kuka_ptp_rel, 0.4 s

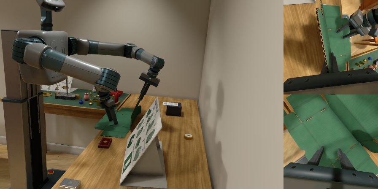R joints 77 2 -115 115 46 -70 81, 423 128 18, 24 24 -94, 71 -71 1, 59. L joints 87 34 -95 85 105 -96 -39, 586 213 169, -36 0 -93, -93 0 36, 3. Torso joints 722. Base. Camera 821 -1318 610, -14 95 -26, 98 16 6

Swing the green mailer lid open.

R: PTP_REL {A1 -0.01, A2 -0.02, A3 0.00, A4 0.04, A5 -0.04, A6 -0.06, A7 0.05}
R: GRIP(59.7)
L: PTP_REL {A1 -0.40, A2 -1.66, A3 0.13, A4 -4.16, A5 0.60, A6 -1.74, A7 -1.84}
L: GRIP(0.5)
